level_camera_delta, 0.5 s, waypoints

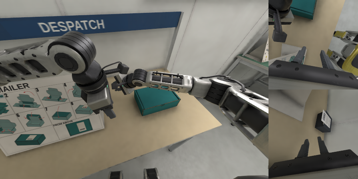R -113 371 385, -65 64 41, -47 -76 45, 30. L -85 280 178, 13 99 5, 31 0 -95, 50. Base. Head -3 46. Camera 1311, 0 72 70, 100 0 0

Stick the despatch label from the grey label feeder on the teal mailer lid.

R373506536527472525500 L500500500500500500500 B500500500 E500500
